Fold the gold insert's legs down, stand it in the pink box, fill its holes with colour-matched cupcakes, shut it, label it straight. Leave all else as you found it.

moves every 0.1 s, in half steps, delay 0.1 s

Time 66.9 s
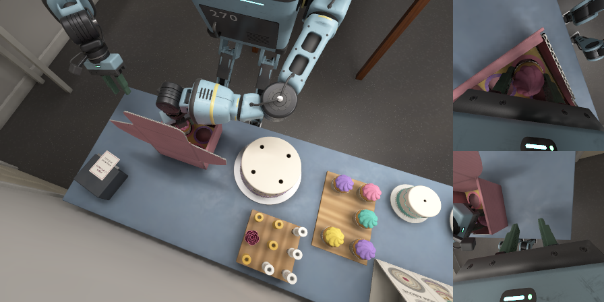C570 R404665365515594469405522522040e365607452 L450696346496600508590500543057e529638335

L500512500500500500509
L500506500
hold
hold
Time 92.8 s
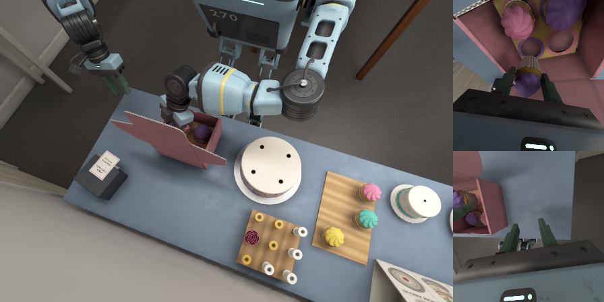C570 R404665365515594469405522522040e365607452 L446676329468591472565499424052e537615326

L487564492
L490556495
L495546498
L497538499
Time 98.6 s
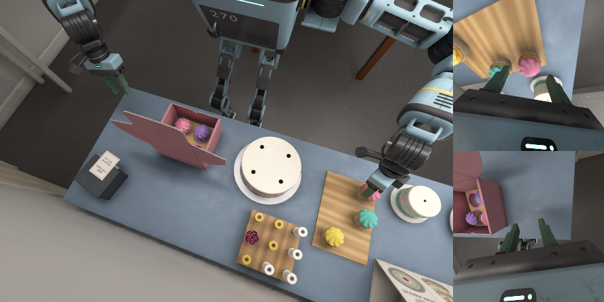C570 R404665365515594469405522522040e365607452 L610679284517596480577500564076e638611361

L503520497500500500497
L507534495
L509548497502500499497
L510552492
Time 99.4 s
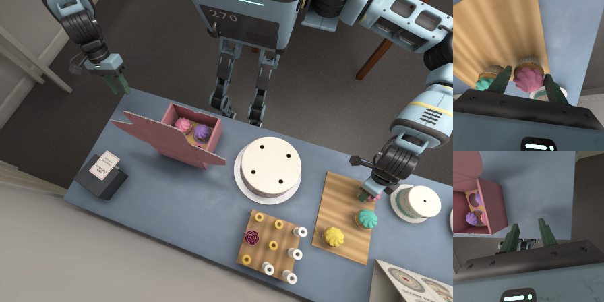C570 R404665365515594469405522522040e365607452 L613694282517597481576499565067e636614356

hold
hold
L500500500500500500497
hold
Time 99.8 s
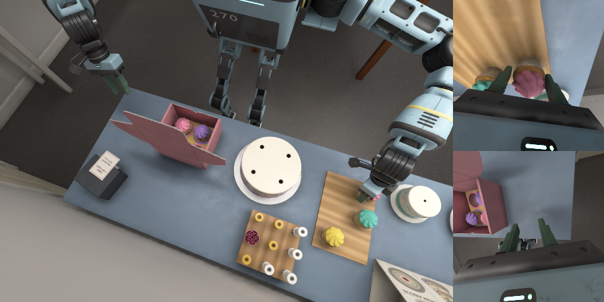C570 R404665365515594469405522522040e365607452 L613696281517597480576500564067e635614356

L500500500500500500497
hold
hold
hold
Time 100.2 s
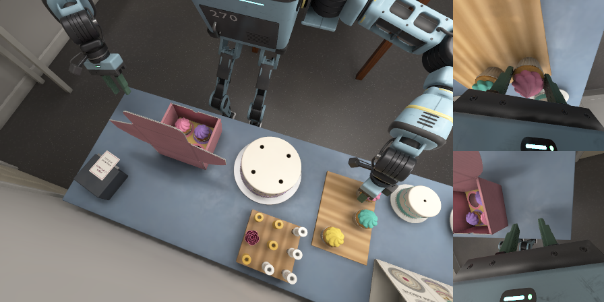C570 R404665365515594469405522522040e365607452 L613696281517597480576500565061e635614356

hold
hold
L500500500500500500497
L500500500500500500496
L500500500500500500509
L500500500500500500497
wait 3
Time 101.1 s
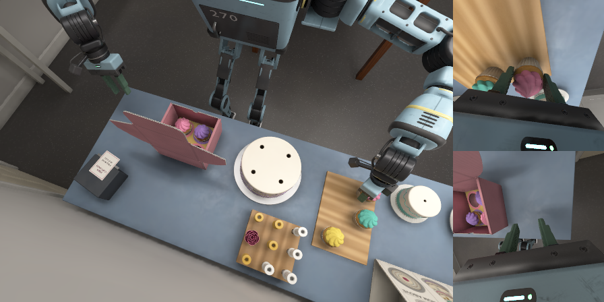C570 R404665365515594469405522522040e365607452 L613696281517597480576500564058e635614356

hold
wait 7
L499492503
L497482503
L493468505
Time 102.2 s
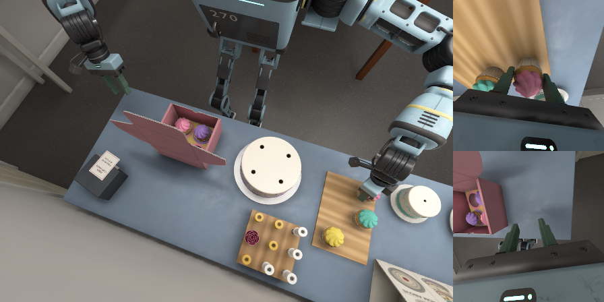C570 R404665365515594469405522522040e365607452 L613694282517597480576499564057e636613357

L487456507
L470448512500504500500
L452448519500506500500
L431452520500508500500
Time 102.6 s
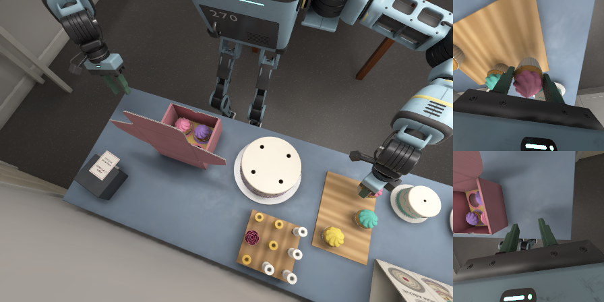C570 R404665365515594469405522522040e365607452 L607684284517596480578500563057e637611359

L415458523500510500500
L403462526500512500500
L402464528500512500500e479492469
L400466529501512502500e472490463
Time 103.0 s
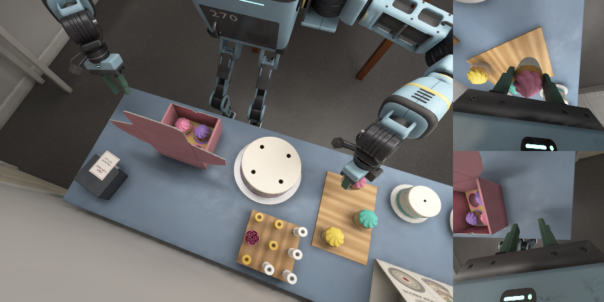C570 R404665365515594469405522522040e365607452 L587675290515596478583500556057e634610354

L399470527501512502500e469492460
L397478528500510500500e460498453
L397484528500508500500e452498449
L398490529502508499500e445494445
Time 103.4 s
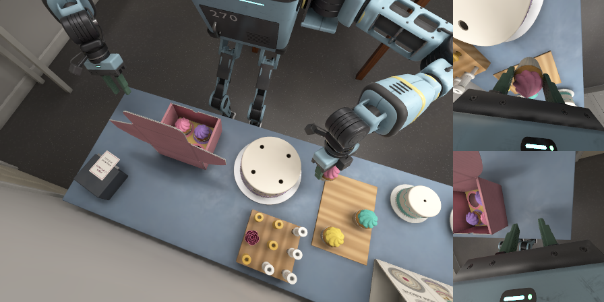C570 R404665365515594469405522522040e365607452 L565670296513596477587500549057e626609344

L396492530502508499500
L395492528500506500500
L395490528501506502500
L396492530501508502500
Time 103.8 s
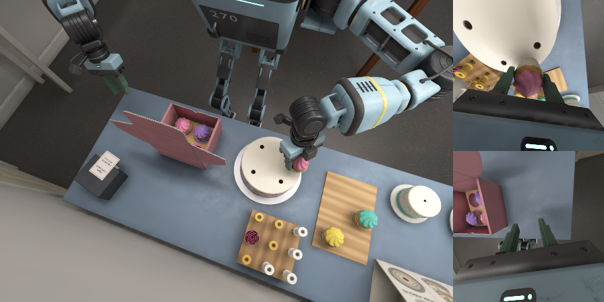C570 R404665365515594469405522522040e365607452 L542668302512597477589500545057e611609332

L395492528500508500500
L395492528498506501500
L395492528498506501500e401494465
L398496529500506500500e399494472
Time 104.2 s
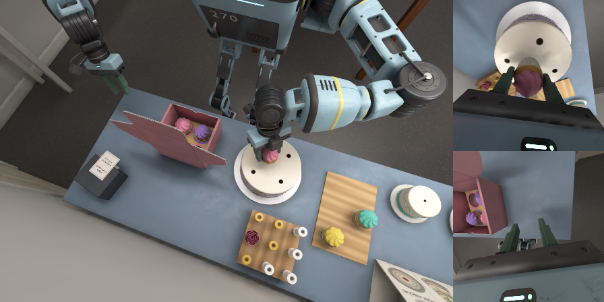C570 R404665365515594469405522522040e365607452 L520667309511597476591500540057e591609323

L396498530500506500500e395498478
L394500531501506502500e397502485
L394500529501506502500
L394502529500506500500
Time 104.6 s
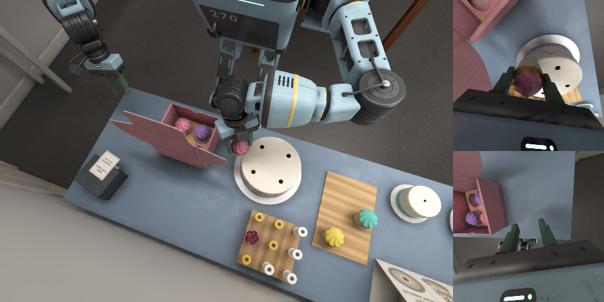C570 R404665365515594469405522522040e365607452 L497667315510597476593500537057e569609320

L396504530498506501500
L398500529498506501500
L398500529500506500500
L406502529500506500500
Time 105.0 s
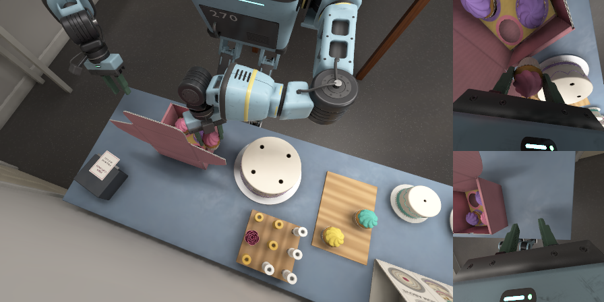C570 R404665365515594469405522522040e365607452 L475667321509597476595499533057e546610323

L416502525
L438500517499502503500
L462500511499502503500
L482500504
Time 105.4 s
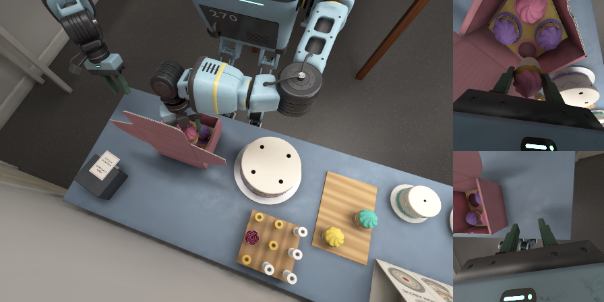C570 R404665365515594469405522522040e365607452 L461668326508597475595500531057e533611327

hold
hold
hold
L501508497
L502518495
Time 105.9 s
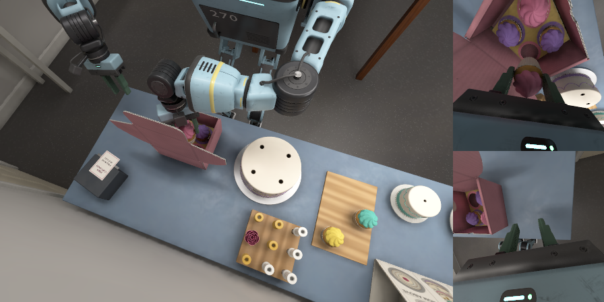C570 R404665365515594469405522522040e365607452 L460668326508597475595500530057e532611327

L503536490
L502550487500502500500
L503562484
L505566483
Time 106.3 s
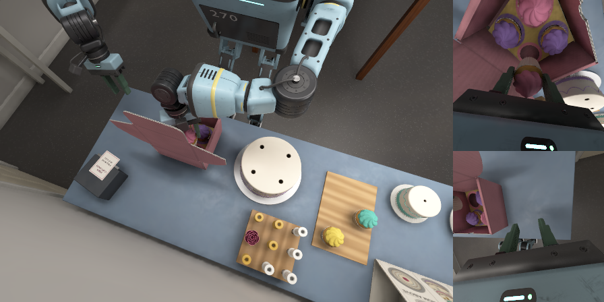C570 R404665365515594469405522522040e365607452 L461677324508597475595500530057e533616328

L505564485
L504556488
L500548494
L499540498
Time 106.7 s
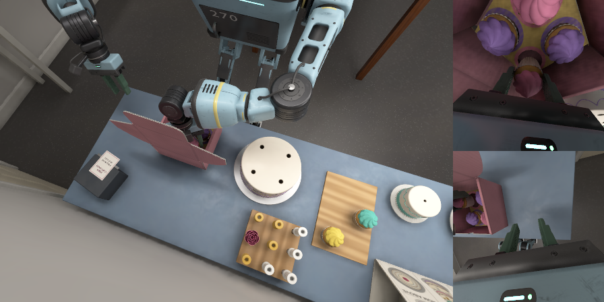C570 R404665365515594469405522522040e365607452 L462690320508597475595500530057e533623329

L500532500
L500526500
L500518500
L500512500500500500510
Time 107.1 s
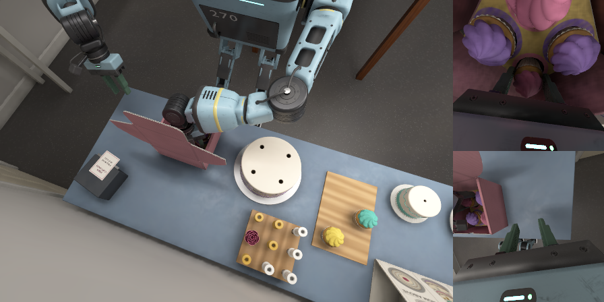C570 R404665365515594469405522522040e365607452 L462697320508597475595500530057e532626330

L500504500
hold
hold
hold
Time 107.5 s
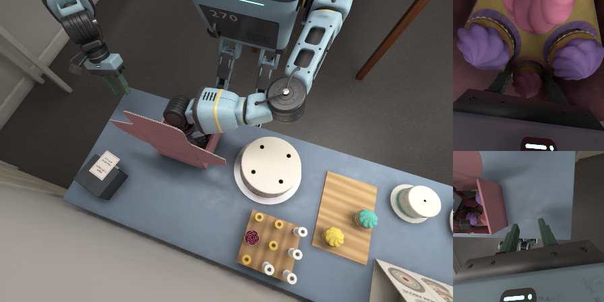C570 R404665365515594469405522522040e365607452 L462697320508597475595500530067e532626330

hold
R500500500500500500496 L500490500
L500478500
L499460503
R502496499501502497500 L500446506
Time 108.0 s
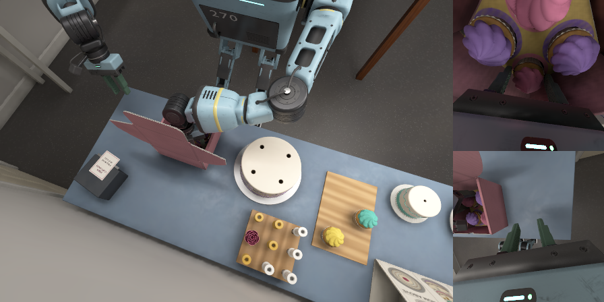C570 R404665365515594469405522522036e365607452 L462693321508597475595500530067e533624329

R507486495504508494500 L498432511
R513476489507512489500 L498428518503498501500
R517466483509518484500 L500438523503492503500
R522458479512524481500e498482469 L505452526506486506500
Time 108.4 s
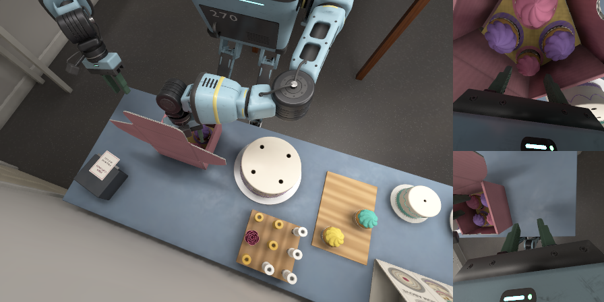C570 R406661363519594472409528531036e364606449 L462679324507597476595501532067e534617327

R524454479514526478500e499476466 L509462531512480509500
R526452478513526476500 L513472531512476511476
R526450478513528476500 L514480535513474512500
R526450476514528478500 L514480535515472514500
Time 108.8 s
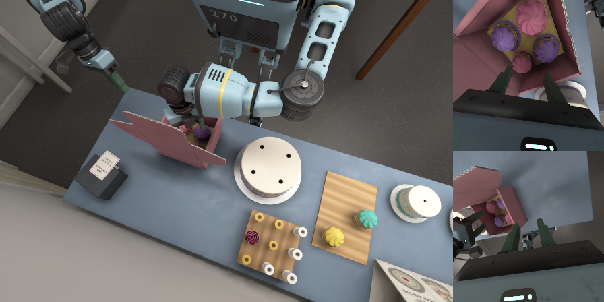C570 R411651358530593477423538551036e365602442 L464672331502599485588505547050e538616325

R526450476514526478500 L513482536515472514500
R526454476515526476500 L514486533515472514500
R522454478515528476500 L514492535515472514500
R521456476513528476500 L514496535515472514500
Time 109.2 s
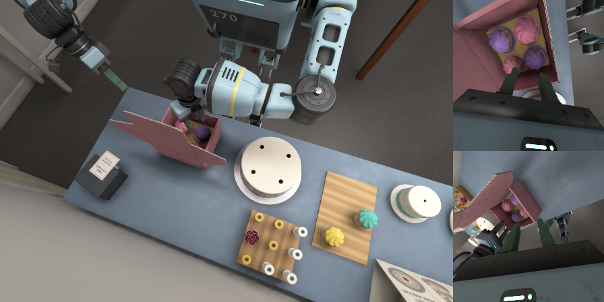C570 R416642354539590480439542568036e365599437 L467669337495600495577507563043e543617324

R521458476513526476500 L514500533515472514500
R521458476513526476500 L514502533515472514500
R519458476514526478500 L513506531515474514500
R519458474514528478500 L512508530515472514500
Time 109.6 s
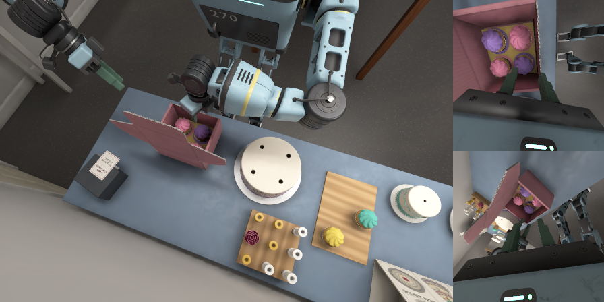C570 R421631348551584479465542583036e366597431 L470669345484599505560506580043e553624323

R519460474515528476500 L513514525515472514500
R519460474513526476500e505484485 L512518523514472514500
R517462475513526476500 L509518520513476512500
R517466475513528476500 L508520518512480511500
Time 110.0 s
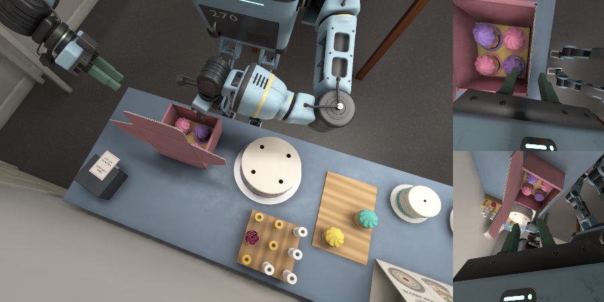C570 R424624343559577477486538592036e367595428 L472672350473596510543503590043e559629323

R514476474515528478500 L507524513508486506500
R511480471514526478500 L505526507503492503500
R509484471513526476500 L502526506
R509484471513526476500 L502526506
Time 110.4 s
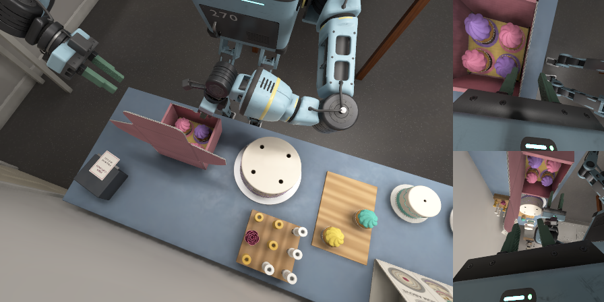C570 R427618337566570472511528595036e368593426 L473677352468594512535500594043e564634324

R507486472512524479500 L503522508
R507488476510522481500 L503516508
R505492483508516487500 L503508508
R503494490506510492500 L502502506
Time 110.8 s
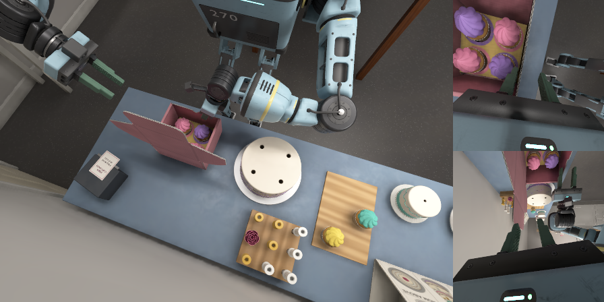C570 R429615332570562466531516594036e368594424 L474681354469594512535500594043e565637325

L501502504
R501498497
L500500500
hold
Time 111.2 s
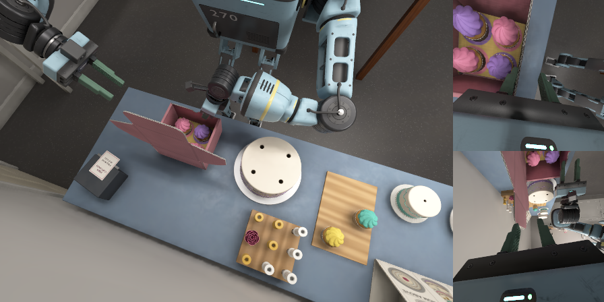C570 R429615331571561465534514593036e368594424 L474682354469594512535500594043e565637326

hold
R499504496501500496500
R497506491500500489500
R497512484500500481500
R497516478501498472500
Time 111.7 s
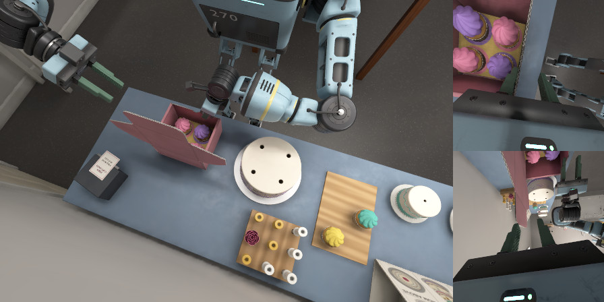C570 R429616329575556465535511593036e368596423 L474681354469594512535500594043e565637326

R496520472501498468500
R500520468501498468500
R510518473502498474500
R522518478500498483500
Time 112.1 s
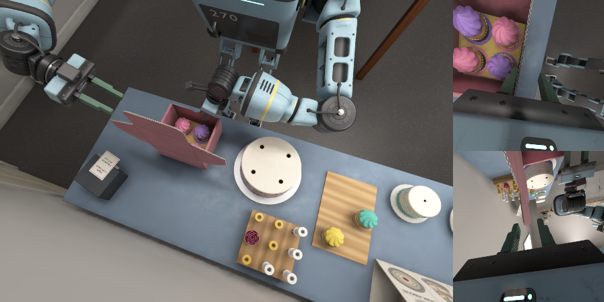C570 R429620323586538467535502594036e369604417 L474681354469594512535500594043e565637326

R533516480501500491500
R538516482501500496464
R536514487
R526512491
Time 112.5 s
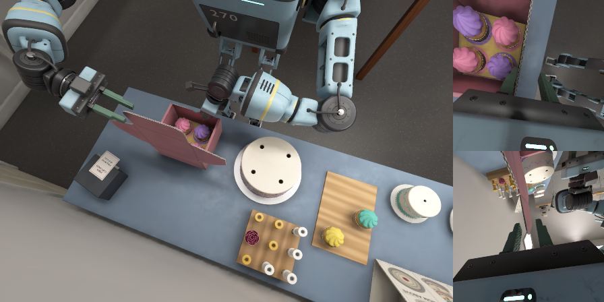C570 R437623319588534468534500594016e371607413 L474681354469594512535500594043e565637326

R515506495
R508504497
hold
hold
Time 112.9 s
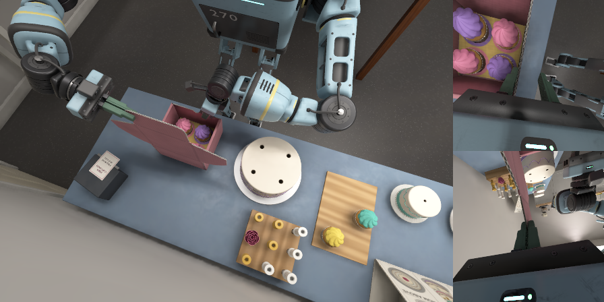C570 R439624319588534468534500594002e372607412 L474681354469594512535500594043e565637326

R503504501497500503500
R503504503491500505500
R505504507482500509500e492496520
R506504511474502511500
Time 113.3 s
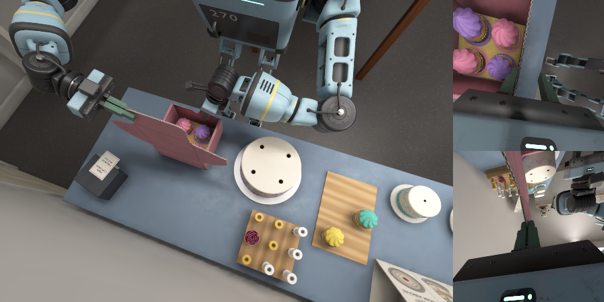C570 R439624320588534465534507594002e371607413 L474681354469594512535500594043e565637326

R507506514469502513500
R507506514463500515500
R507508513463500515500
R505510513461502516500
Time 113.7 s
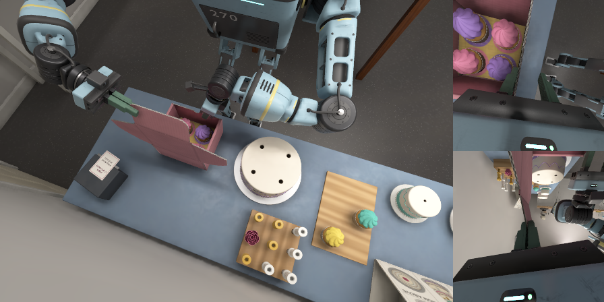C570 R440625323585532457532533589002e369609419 L474681354469594512535500594043e565637325

R505510513461502516500
R505512513463502515500
R505512513464500517500
R504514511464500517500
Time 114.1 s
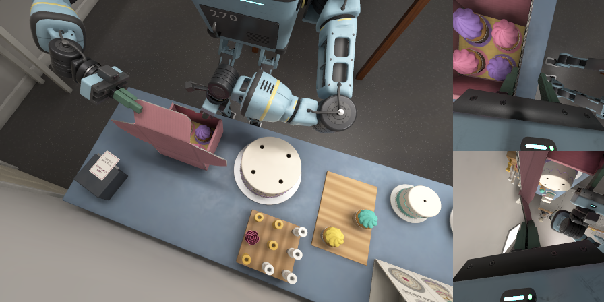C570 R442626326582527449528558576002e367612425 L474681354469594512535500594043e565637325

R504516511461502516500
R503516509463502515500
R503516509464502517500
R503518508464502517500
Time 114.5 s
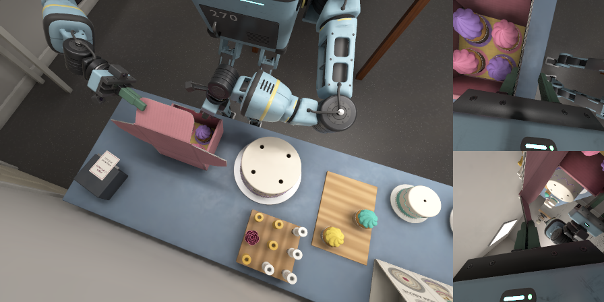C570 R443629328579520442521579557002e366618430 L474681354469594512535500594043e565637325

R503518508463500515500
R502518506465500514500
R500520506463500515500
R499520504463500515500
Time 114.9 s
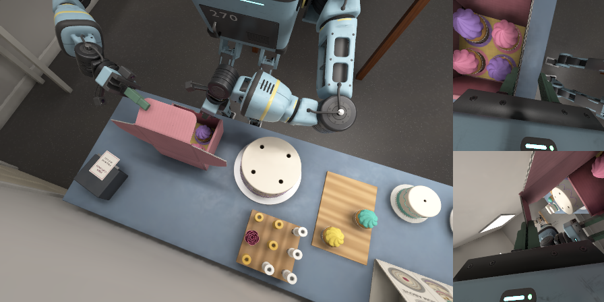C570 R443632330578511438513594533002e367626434 L474681354468594512535500594043e565637325

R501520504465502514500
R501520504465502514500
R501520502465502514500
R499520498465502514500
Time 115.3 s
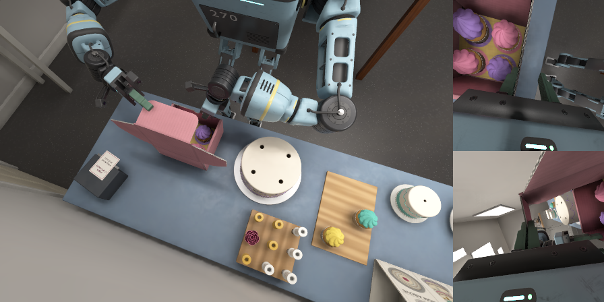C570 R444636331577501436503600506002e370637437 L474681354468594512535500594043e565637325

R499522498465502514500
R499520496465502514500
R499520496465502514500
R498520494465502514500
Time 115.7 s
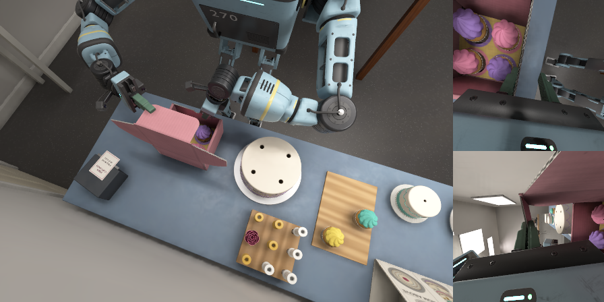C570 R443639331577492437493598479002e376649438 L474681354468594512535500594043e565637325

R498520494465502514500
R498518494469502513500
R498516494474502511500
R498512494481502507540
